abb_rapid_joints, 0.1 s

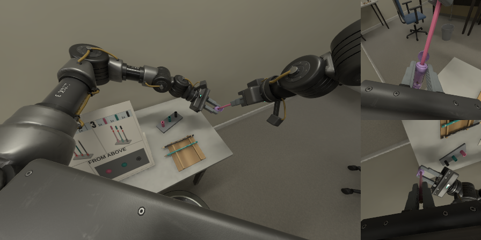R joints 108 35 -85 129 -70 -6 153, 498 -103 234, 40 41 -82, -59 80 12, 9. L joints 93 25 -112 97 -7 17 -122, 548 -50 134, 0 -89 -46, -92 18 -36, 23. Torso joints 610. Base. Head 14 52. Camera 123 19 550, 60 15 -78, 25 -97 0
T_ROB_R: MoveAbsJ [107.9,35.3,-85.1,128.7,-69.7,-6.2,152.6], vmax, fine, tool0;
T_ROB_R: g_MoveTo 8.7;
T_ROB_L: MoveAbsJ [92.8,25.0,-112.4,96.6,-7.2,16.5,-122.3], vmax, fine, tool0;
T_ROB_L: g_MoveTo 23.4;
Set_torso [610.4];
Set_base [0.0,0.0,0.0];
Set_head [14.3,51.6];

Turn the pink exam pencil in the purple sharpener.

T_ROB_R: MoveAbsJ [107.6,35.0,-85.4,128.5,-69.7,-6.9,152.6], vmax, fine, tool0;
T_ROB_R: g_MoveTo 21.2;
T_ROB_L: MoveAbsJ [92.8,25.0,-112.1,96.7,-7.0,16.6,-122.1], vmax, fine, tool0;
T_ROB_L: g_MoveTo 0.0;
Set_base [0.2,0.0,0.0];
